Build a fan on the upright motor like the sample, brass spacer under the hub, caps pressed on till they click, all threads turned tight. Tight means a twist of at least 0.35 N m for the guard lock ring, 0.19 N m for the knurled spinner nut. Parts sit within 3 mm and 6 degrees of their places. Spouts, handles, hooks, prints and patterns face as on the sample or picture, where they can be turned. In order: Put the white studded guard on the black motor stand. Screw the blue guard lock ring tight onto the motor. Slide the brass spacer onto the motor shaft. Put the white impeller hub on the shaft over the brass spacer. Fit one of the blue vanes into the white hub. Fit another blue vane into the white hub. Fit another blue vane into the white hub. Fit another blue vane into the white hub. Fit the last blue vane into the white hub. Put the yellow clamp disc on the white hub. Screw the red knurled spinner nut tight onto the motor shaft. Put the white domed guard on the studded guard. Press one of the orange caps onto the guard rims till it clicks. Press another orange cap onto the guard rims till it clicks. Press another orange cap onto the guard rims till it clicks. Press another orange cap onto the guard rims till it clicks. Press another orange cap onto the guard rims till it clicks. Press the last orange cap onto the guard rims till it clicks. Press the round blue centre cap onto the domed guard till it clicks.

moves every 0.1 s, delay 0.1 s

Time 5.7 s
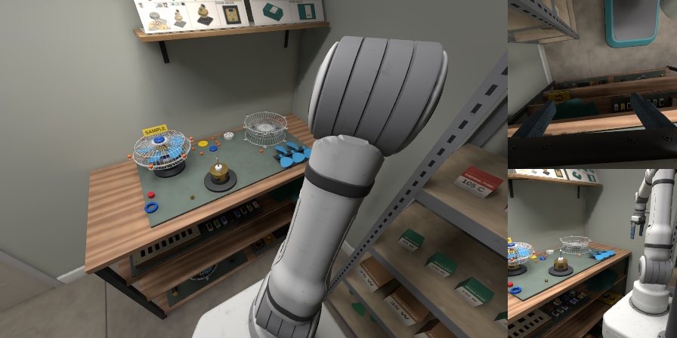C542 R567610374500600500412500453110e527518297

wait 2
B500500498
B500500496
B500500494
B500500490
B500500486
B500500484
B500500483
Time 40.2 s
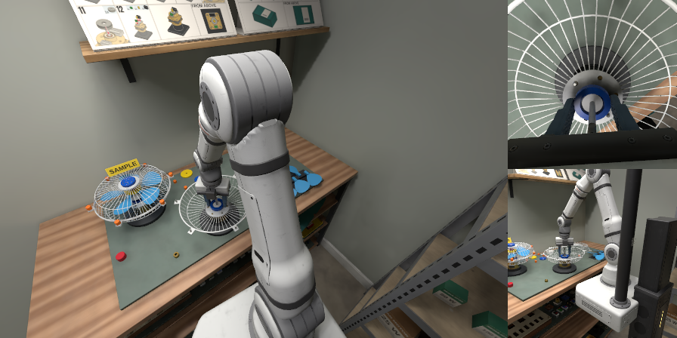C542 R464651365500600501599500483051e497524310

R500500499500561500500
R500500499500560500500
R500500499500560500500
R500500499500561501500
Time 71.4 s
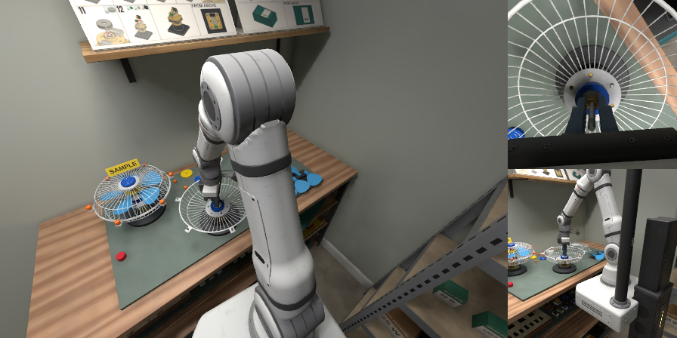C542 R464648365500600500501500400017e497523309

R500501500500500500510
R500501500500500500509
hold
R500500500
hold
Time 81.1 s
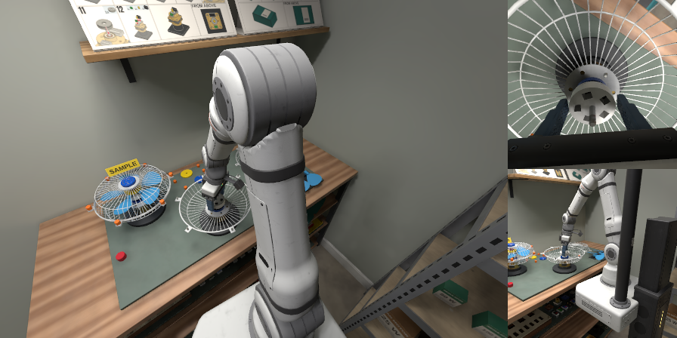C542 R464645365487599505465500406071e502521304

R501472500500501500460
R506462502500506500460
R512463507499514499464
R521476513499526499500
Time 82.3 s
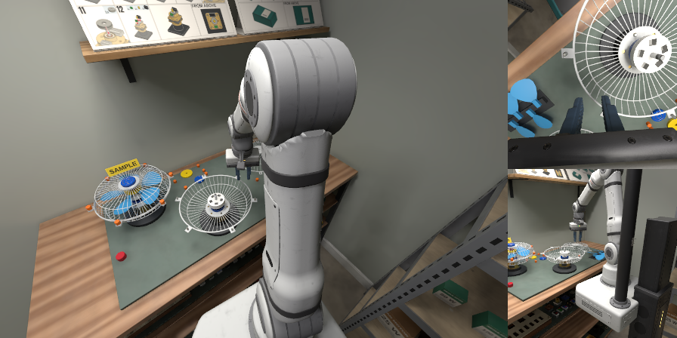C542 R492629382499600507400500499026e510519301

R532500519498541500500
R532500519499541500500
R532500519499541501500
R532500520499541501500
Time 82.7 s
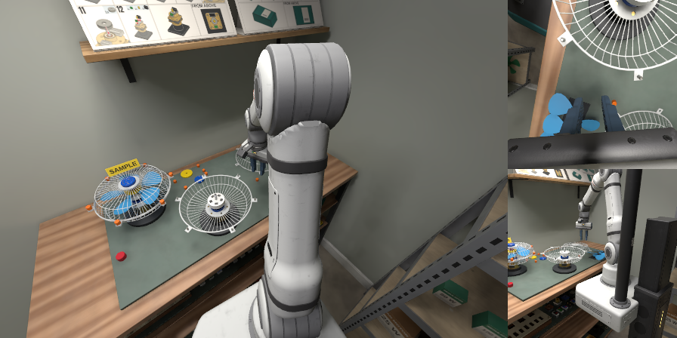C542 R506629390502600504418500557026e512521308

R532500520498541501500
R532500519499541501500
R533501519500541502500
R533504519500541502500
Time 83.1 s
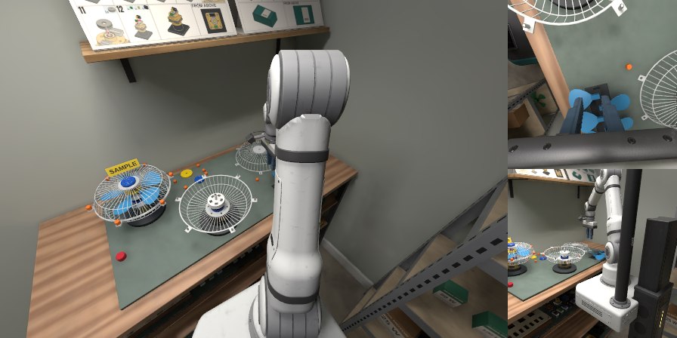C542 R520629398501600500465500594026e517524316

R533510519500541502500
R532518520500541502500
R532525520501541502500
R533529520501541501500
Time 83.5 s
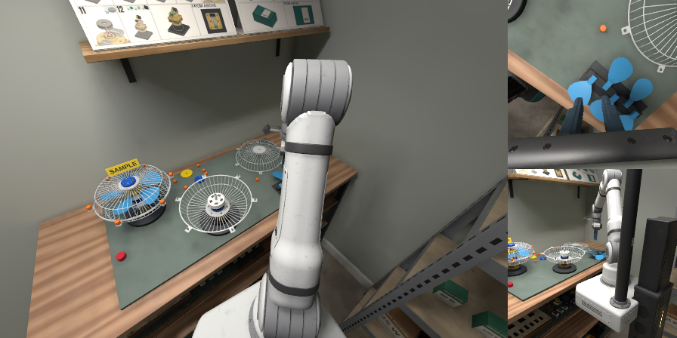C542 R534635407498600500526500597026e523529325

R532531519501540501500
R529531517501537501500
R524531515502531501500
R514528509502519500500
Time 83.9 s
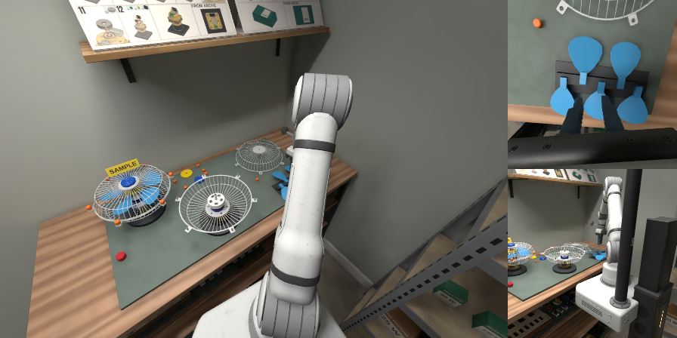C542 R547648414497600503574501567026e530537336

R506522504501508500500
R501512500
hold
hold
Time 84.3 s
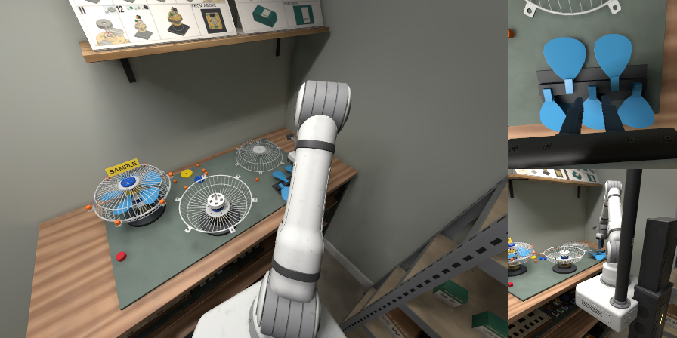C542 R549656416497600504582500558026e533542341

R499499500
hold
hold
R500508500500501500500
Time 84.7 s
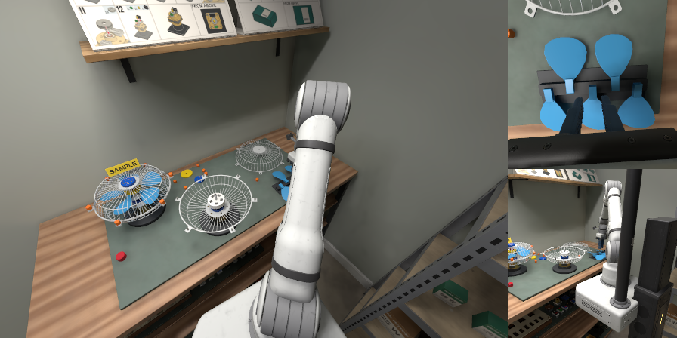C542 R549656416497600504581500558026e533541341

R500516501500503500500
R500521501499503500500
R500521501
R499517500
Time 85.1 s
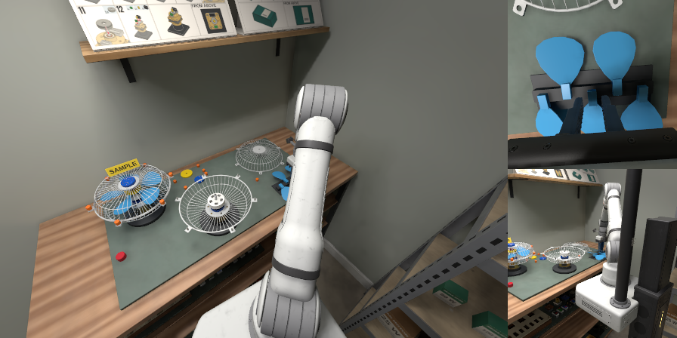C542 R549663417497600504583500555026e533544344

R499512500
R500506500
hold
hold
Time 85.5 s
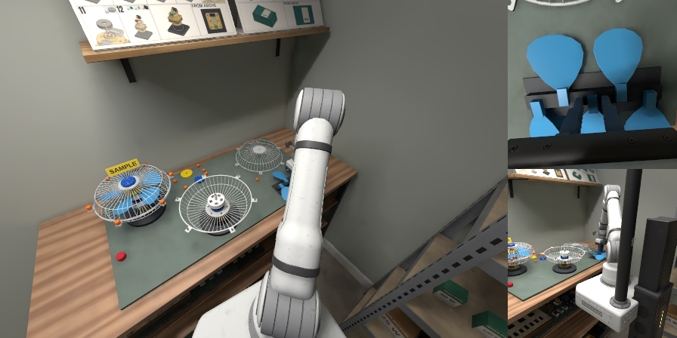C542 R549668417497600504583500555026e534547347

R500499500500501500474
hold
hold
hold
hold
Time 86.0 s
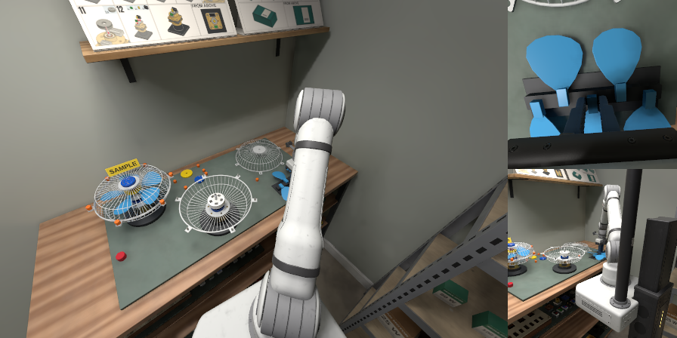C542 R549667417497600504584500555015e534547347

hold
hold
hold
R500491500
R498481499500498500500
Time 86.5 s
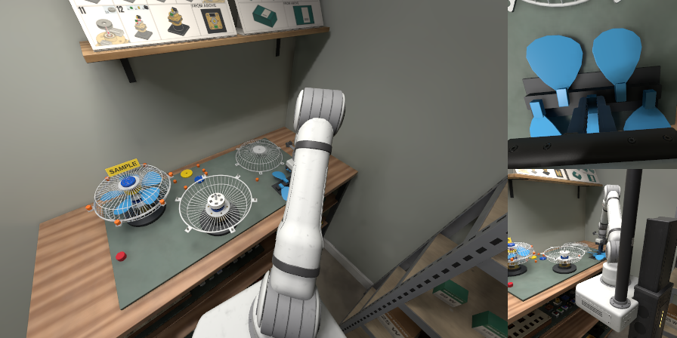C542 R549667417497600504584500555013e534547347

R490469494501492500500
R479463488500485500500
R466461481499475499500
R456462476499467499500
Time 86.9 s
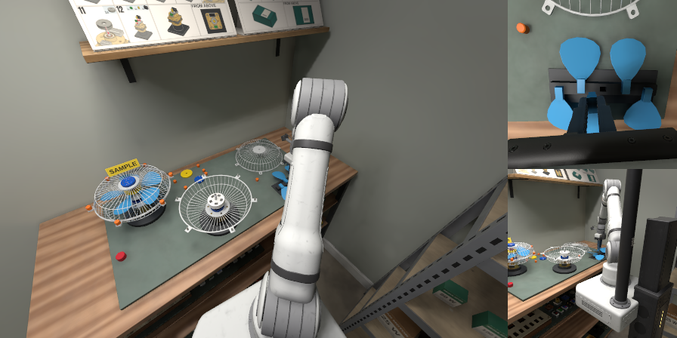C542 R543654413497600504574500567013e530540340

R451463472499464499500
R451463471499464500500
R451464472499463500500
R450466472499462500500
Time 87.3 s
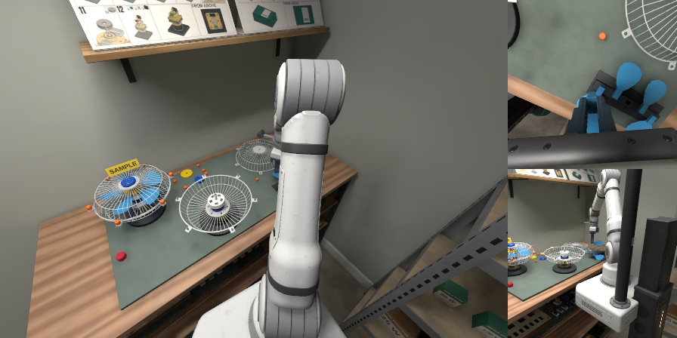C542 R522638402497600501530499596013e520529325

R447473471499461500500
R446481470500460499500
R446490470500460499500
R445496470500460500500
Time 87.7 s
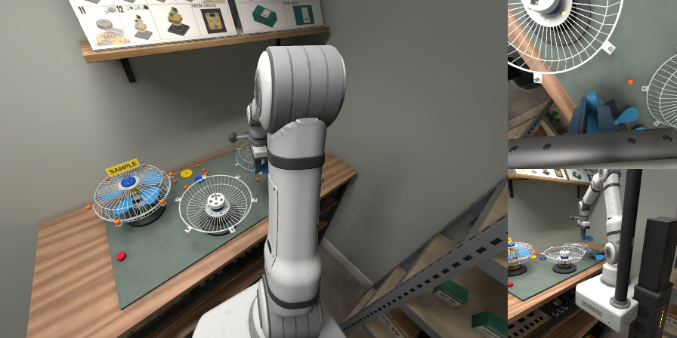C542 R500627389499600500472499596013e513522311

R445500470500460500500
R446501470500460500500
R451503472500463500500
R458505477500469500500
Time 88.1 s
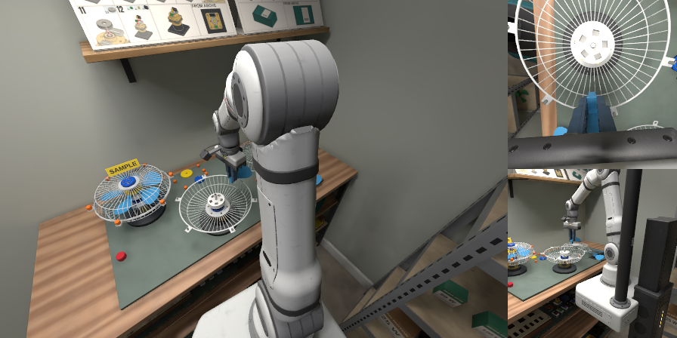C542 R477627377500600500423500564013e507520303

R473511486500480500500
R487515493500490500500
R496511498
hold
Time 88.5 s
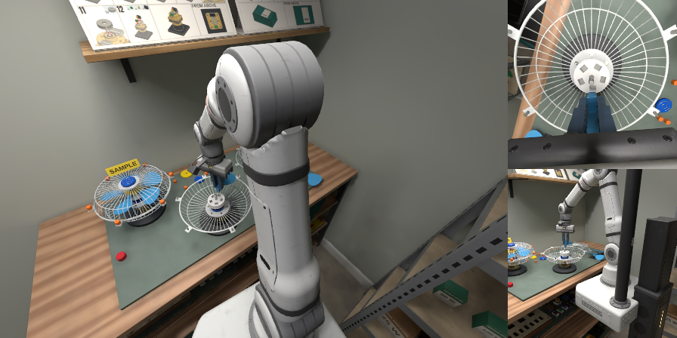C542 R467632371500600501409500542013e503520302

hold
hold
R500507501
R499513501499500500500
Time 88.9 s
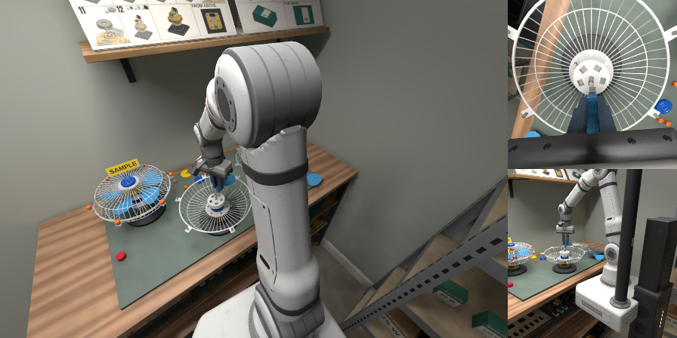C542 R467632371500600501409500542013e502520303

R500516501
R500514500
R500512499
R500510499
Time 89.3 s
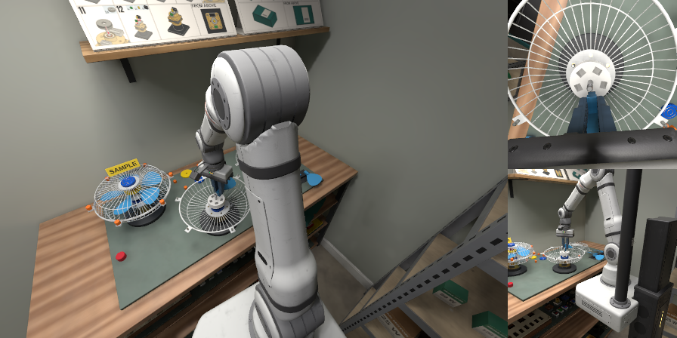C542 R467638371500600500409500542013e501522307

R500508501
hold
R500500500
hold
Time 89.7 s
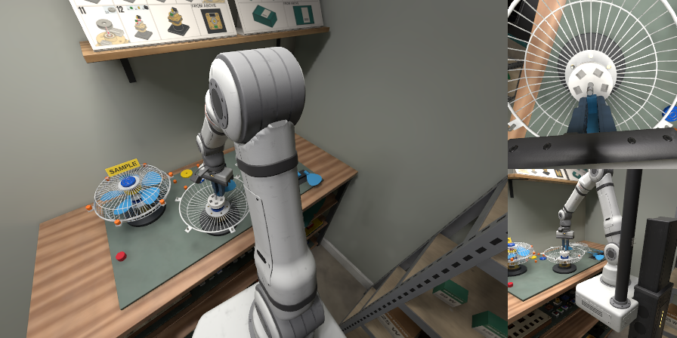C542 R467641371500600500409500542013e500522308

R500500500500500500510
R500500500500500500508
hold
hold
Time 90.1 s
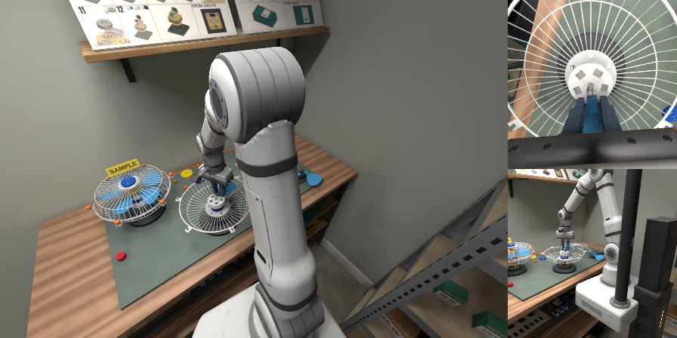C542 R467641371500600500409500542023e500522308

hold
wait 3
R500491500
R502482501500502500505
R510477505500509500500
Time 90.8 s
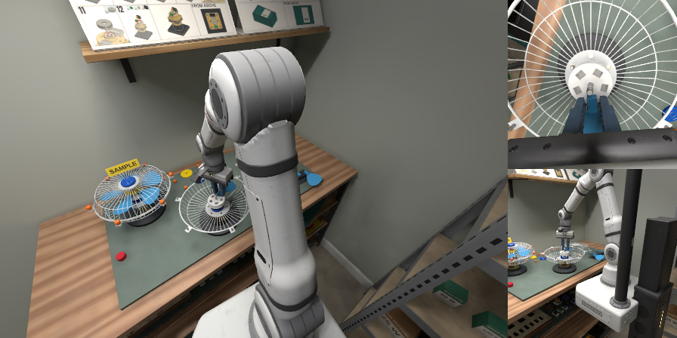C542 R467640371500600500409501542021e500522307

R520479510500518501500
R531487516500528501500
R538495520499536500500
R541499522499539500500
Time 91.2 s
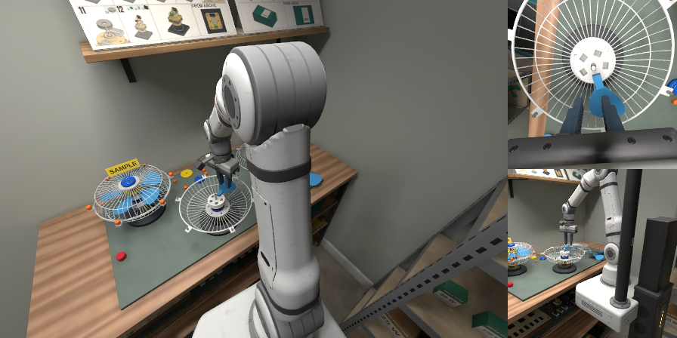C542 R475632375499600500423499564026e505521304

R542501522500539500500
R542502521500539501500
R542504521500539501500
R542510521500539500500
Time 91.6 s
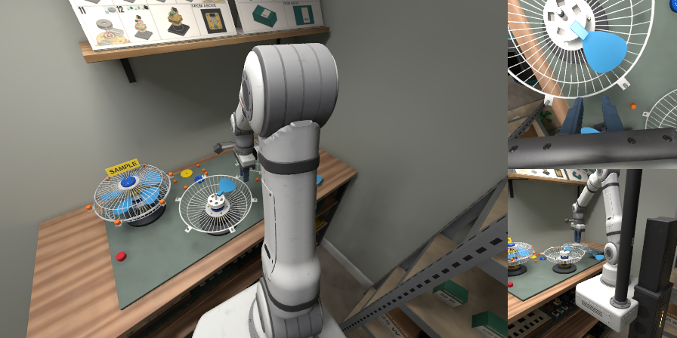C542 R493632385498600499471500596026e510522309

R541515521500538500500
R541519522500538500500
R542522522501539500500
R542523521501539500500
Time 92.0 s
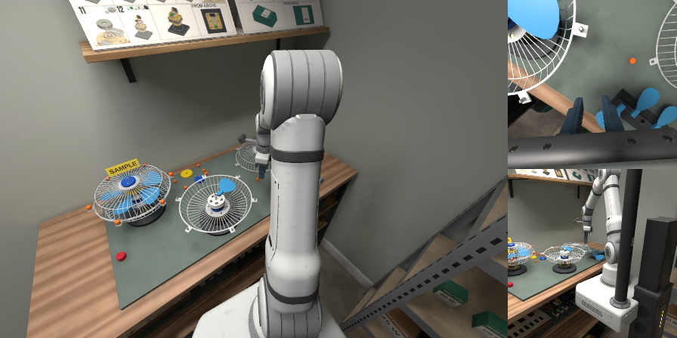C542 R511638394496600500528501596026e515525318

R541523520501538501500
R536524519501534500500
R530526516501528500500
R517524510501517500500
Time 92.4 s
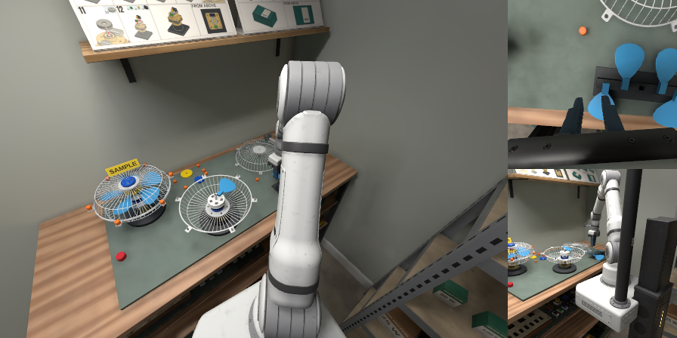C542 R528648402496600503574501567026e522531328

R506519504
R500510501500501499500
hold
R500500500
